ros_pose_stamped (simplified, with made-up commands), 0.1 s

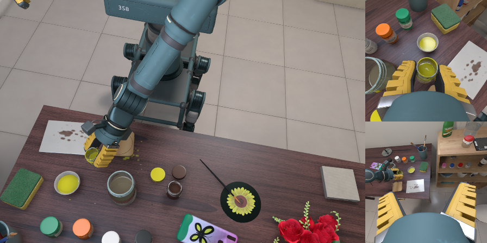R 475 -334 1099, 77 13 -62, 16 -99 0, 87. L 682 -73 831, 53 -41 -74, -72 -67 -15, 37. Camera 998 143 1596, -52 0 -85, -15 98 9
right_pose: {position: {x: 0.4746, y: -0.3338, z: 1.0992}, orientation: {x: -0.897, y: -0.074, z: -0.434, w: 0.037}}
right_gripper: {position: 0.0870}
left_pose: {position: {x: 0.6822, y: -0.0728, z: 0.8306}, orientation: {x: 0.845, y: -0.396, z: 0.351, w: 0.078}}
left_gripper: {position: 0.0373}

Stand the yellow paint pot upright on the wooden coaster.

left_pose: {position: {x: 0.6658, y: -0.0635, z: 0.8306}, orientation: {x: 0.856, y: -0.332, z: 0.386, w: 0.092}}
left_gripper: {position: 0.0275}
